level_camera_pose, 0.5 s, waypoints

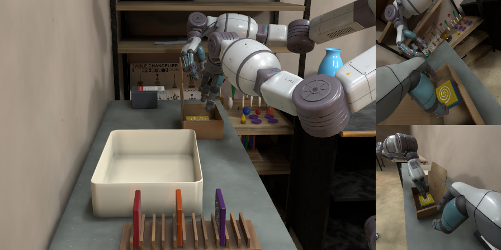R 48 343 1666, 29 90 -32, -60 -9 -79, 17, tips 21 32 153, 23 84 155, 8 54 93. L 68 397 1459, -23 97 -1, 13 2 -99, 60, tips 21 -3 154, 22 -113 155, 9 -54 92. Base. Camera 504, 0 32 95, 100 -1 0
R512586667529590468440491421017t500500500i500500500m500500500 L517599615477597499513502401060t500500500i500500500m500500500 B500500500

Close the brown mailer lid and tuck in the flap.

R512586666529590468440491421017i500499500 L519592598492598516538517409036t500482500i500514500
